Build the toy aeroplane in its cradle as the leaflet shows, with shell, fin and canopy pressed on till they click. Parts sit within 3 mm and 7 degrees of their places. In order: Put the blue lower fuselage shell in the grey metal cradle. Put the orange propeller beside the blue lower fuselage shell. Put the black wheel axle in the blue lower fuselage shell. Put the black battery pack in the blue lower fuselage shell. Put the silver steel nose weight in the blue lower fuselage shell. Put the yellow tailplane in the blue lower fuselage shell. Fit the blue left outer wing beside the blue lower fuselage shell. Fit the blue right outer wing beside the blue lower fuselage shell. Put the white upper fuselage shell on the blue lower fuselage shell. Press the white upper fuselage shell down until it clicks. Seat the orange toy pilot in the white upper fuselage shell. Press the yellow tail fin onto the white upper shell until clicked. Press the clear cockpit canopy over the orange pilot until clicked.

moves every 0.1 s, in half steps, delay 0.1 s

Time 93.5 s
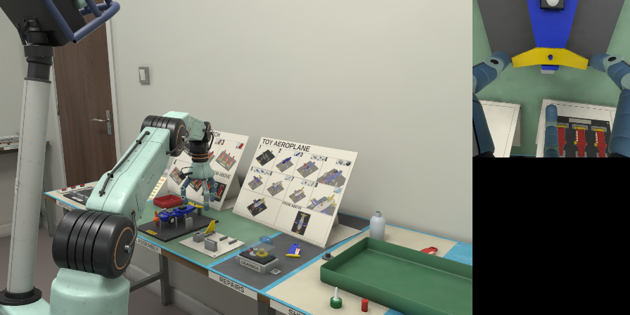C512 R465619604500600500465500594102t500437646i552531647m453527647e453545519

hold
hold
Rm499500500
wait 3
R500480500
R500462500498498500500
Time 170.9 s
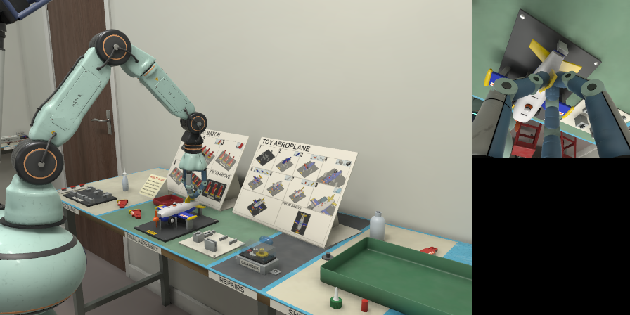C512 R459609595494600501574505433001t500489647i507504646m495504646e409487559

hold
R498496498502500498500
R498490498504500496500
R498490498510502490500
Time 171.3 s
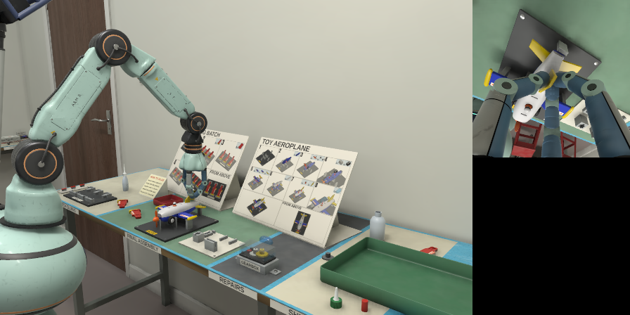C512 R459608595495600502574505433001t500489647i507504646m495504647e409486559

R498494498515502485500
R496496498513502485500
R496496498511502488500
R498498500506502494500
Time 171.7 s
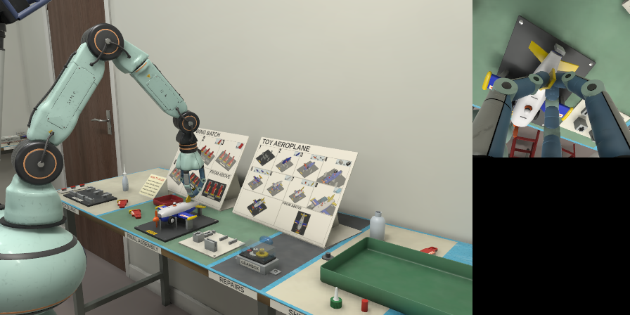C512 R459607595504599510574504433001t500489647i507504646m495504647e405482556

hold
hold
R502500502494498506500
R504498502487496511500
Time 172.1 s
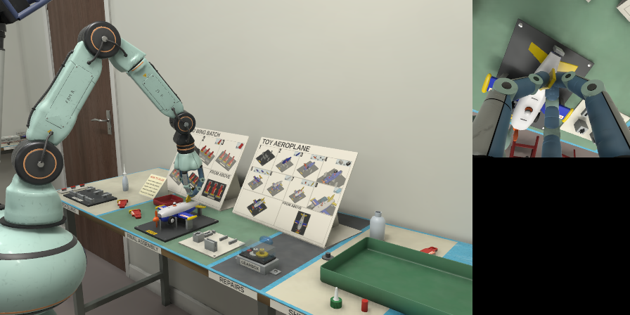C512 R459607595506599513573504432001t500489647i507504646m495504647e403481555

R506500504487496513500
R504500504489496514500m510491493
R502500502494498508500
hold
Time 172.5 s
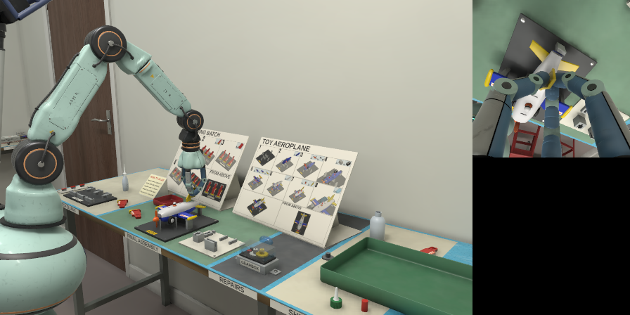C512 R459607596496600504575505434001t500489647i507504646m495504647e408485558

hold
R500502500498502500500
R500504500
R498504500498500502500
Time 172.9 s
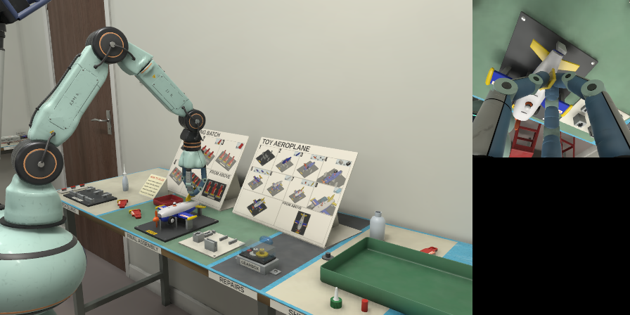C512 R459607596496600503575505434001t500489647i507504646m495504647e408485558

hold
R500502500
R500504500
hold
